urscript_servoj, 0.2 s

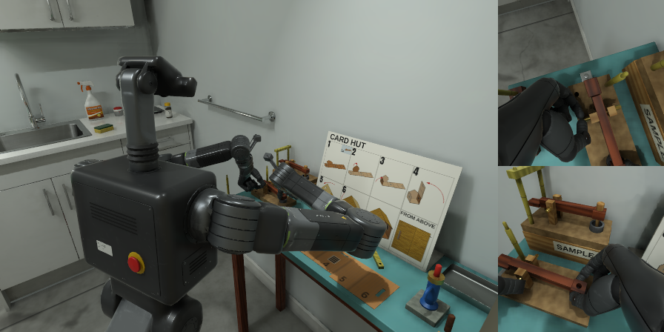R joints 70 41 -71 110 31 -70 105, 571 -94 47, 22 49 -84, 91 -41 0, 7, tips 15 31 124, 16 61 125, 7 45 63, -10 43 56, -22 42 51. L joints 77 17 -68 87 52 -95 145, 578 3 47, 20 -61 -77, -29 -79 55, 0, tips 18 -36 107, 19 -52 108, 7 -44 68, -10 -40 60, -21 -40 55. Torso joints 210. Base. Camera -357 -504 623, 78 47 -41, 50 -87 -5
servoj([1.2270, 0.7097, -1.2423, 1.9262, 0.5491, -1.2156, 1.8406]) # right
rq_move(235) # right
set_thumb([0.015, 0.031, 0.124]) # right
set_index([0.016, 0.061, 0.125]) # right
set_middle([0.007, 0.045, 0.063]) # right
set_ring([-0.010, 0.043, 0.056]) # right
set_little([-0.022, 0.042, 0.051]) # right
servoj([1.3512, 0.2907, -1.1894, 1.5248, 0.9148, -1.6514, 2.5284]) # left
rq_move(255) # left
set_thumb([0.018, -0.036, 0.107]) # left
set_index([0.019, -0.052, 0.108]) # left
set_middle([0.007, -0.044, 0.068]) # left
set_ring([-0.010, -0.040, 0.060]) # left
set_little([-0.021, -0.040, 0.055]) # left
set_torso([0.210])
set_base([0.000, 0.000, 0.0000])

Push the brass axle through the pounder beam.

rq_move(255) # right
set_thumb([0.017, 0.040, 0.122]) # right
set_index([0.017, 0.052, 0.123]) # right
set_little([-0.021, 0.042, 0.051]) # right
rq_move(254) # left
set_thumb([0.018, -0.042, 0.104]) # left
set_index([0.020, -0.047, 0.106]) # left
set_middle([0.007, -0.044, 0.065]) # left
set_ring([-0.010, -0.041, 0.058]) # left
set_little([-0.021, -0.040, 0.053]) # left
